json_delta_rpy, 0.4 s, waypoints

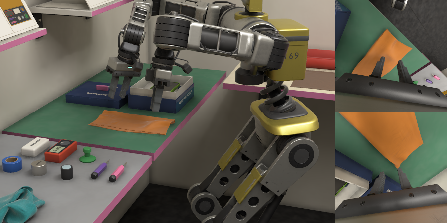R 457 -83 68, 28 -7 -96, 81 55 20, 35. L 347 52 65, 20 18 -96, -2 98 18, 35. Base. Camera 535 1659 639, -13 -93 -34, -99 14 0

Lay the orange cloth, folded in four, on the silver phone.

{"right": {"position": {"x": -30.5, "y": 16.0, "z": -6.6}, "rotation": {"roll": 2.4, "pitch": 10.1, "yaw": -22.2}}, "left": {"position": {"x": 35.4, "y": 40.2, "z": -10.2}, "rotation": {"roll": -7.6, "pitch": 2.6, "yaw": 23.5}}, "base": {"forward": 0.0, "left": -0.1, "turn_left": 0.0}}
